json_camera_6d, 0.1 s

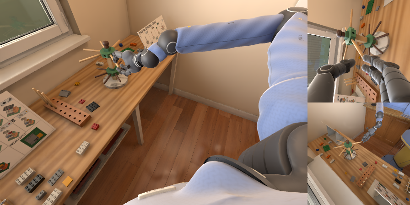R -192 -208 734, -68 -12 73, 48 68 55, 18, tips 0 -21 176, 15 20 178, -15 19 178. Base. Camera 687, 0 -65 -76
{"arm": {"position": [-0.192, -0.208, 0.734], "rotation": [0.561, -0.722, 0.405, 0.479, 0.682, 0.553], "gripper": 0.018, "thumb": [0.000, -0.021, 0.176], "index": [0.015, 0.020, 0.178], "middle": [-0.015, 0.019, 0.178]}, "base": [0.000, 0.000, 0.000]}

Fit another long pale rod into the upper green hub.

{"arm": {"position": [-0.199, -0.207, 0.696], "rotation": [0.577, -0.661, 0.480, 0.459, 0.748, 0.479], "gripper": 0.018, "thumb": [0.000, -0.022, 0.176], "index": [0.015, 0.019, 0.178], "middle": [-0.015, 0.019, 0.178]}, "base": [0.000, 0.000, 0.001]}
